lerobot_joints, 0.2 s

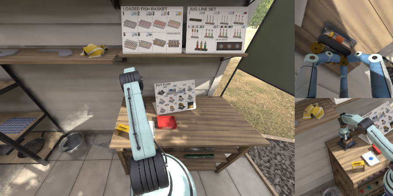R joints 79 54 58 9 66 -98, 103 -648 124, 0 0 -100, 97 25 0, 19, tips 0 -18 132, 15 8 132, -15 9 132. Torso joints 256. Base. Head -90 38. Camera -26 123 718, 0 -79 -61, -100 0 0
{"j1.pos": 79.5, "j2.pos": 53.8, "j3.pos": 58.4, "j4.pos": 9.4, "j5.pos": 66.4, "j6.pos": -97.7, "grip.pos": 13, "thumb_x.pos": 0.0, "thumb_y.pos": -17.8, "thumb_z.pos": 132.0, "index_x.pos": 14.9, "index_y.pos": 8.4, "index_z.pos": 132.3, "middle_x.pos": -15.4, "middle_y.pos": 8.9, "middle_z.pos": 132.1, "t1.pos": 256.2, "forward.pos": 0.0, "left.pos": 0.0, "turn_left.pos": 0.0, "pan.pos": -89.8, "tilt.pos": 37.5}

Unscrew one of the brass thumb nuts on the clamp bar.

{"j1.pos": 79.6, "j2.pos": 54.0, "j3.pos": 58.2, "j4.pos": 9.4, "j5.pos": 66.5, "j6.pos": -125.3, "grip.pos": 3, "thumb_x.pos": 0.0, "thumb_y.pos": -12.0, "thumb_z.pos": 129.0, "index_x.pos": 6.9, "index_y.pos": 3.3, "index_z.pos": 126.4, "middle_x.pos": -6.2, "middle_y.pos": 3.4, "middle_z.pos": 126.1, "t1.pos": 256.2, "forward.pos": -0.1, "left.pos": 0.1, "turn_left.pos": 0.0, "pan.pos": -89.7, "tilt.pos": 37.5}
